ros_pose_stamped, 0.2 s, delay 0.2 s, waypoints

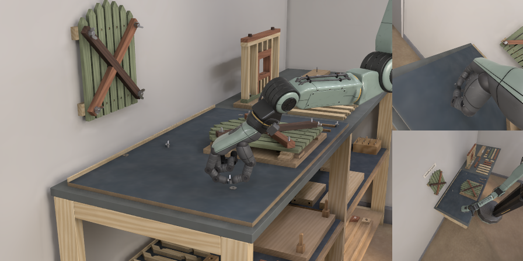R 467 440 41, 0 0 -100, 97 26 0, 2, tips 22 40 128, 24 70 131, 8 53 81, -13 50 72. Base. Camera -33 1626 580, 43 -86 -29, -90 -44 -2
pose: {position: {x: 0.4666, y: 0.4395, z: 0.0408}, orientation: {x: -0.608, y: -0.794, z: 0.000, w: 0.001}}
gripper: {position: 0.0022}
thumb: {thumb_x: 0.0223, thumb_y: 0.0404, thumb_z: 0.1281}
index: {index_x: 0.0242, index_y: 0.0702, index_z: 0.1307}
middle: {middle_x: 0.0084, middle_y: 0.0531, middle_z: 0.0810}
ring: {ring_x: -0.0133, ring_y: 0.0495, ring_z: 0.0723}
base: {forward: 0.0000, left: 0.0000, turn_left: 0.000}

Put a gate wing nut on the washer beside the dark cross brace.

pose: {position: {x: 0.4922, y: 0.3901, z: 0.0508}, orientation: {x: -0.457, y: -0.889, z: -0.001, w: 0.000}}
gripper: {position: 0.0000}
thumb: {thumb_x: 0.0224, thumb_y: 0.0425, thumb_z: 0.1274}
index: {index_x: 0.0246, index_y: 0.0690, index_z: 0.1298}
middle: {middle_x: 0.0084, middle_y: 0.0527, middle_z: 0.0808}
ring: {ring_x: -0.0133, ring_y: 0.0490, ring_z: 0.0720}
base: {forward: 0.0001, left: 0.0000, turn_left: -0.001}
